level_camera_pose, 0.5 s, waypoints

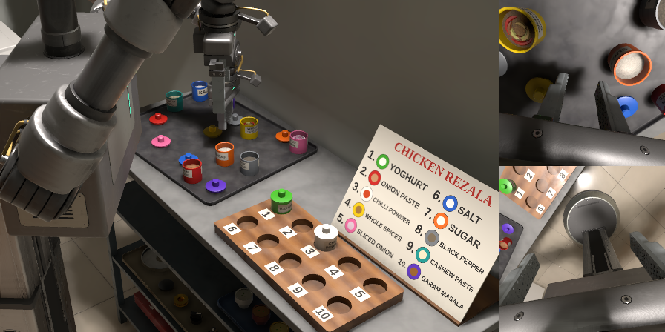R -52 611 1160, 0 100 0, -4 0 -100, 110. L -70 1016 1741, 0 100 -1, -35 -1 -94, 34. Base. Camera 1110, 0 56 83, 100 0 0
R487653540500600500496500400110 L482754685500600499465499406034 B500500500

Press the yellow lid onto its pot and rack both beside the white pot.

L472756705500600500465500406034
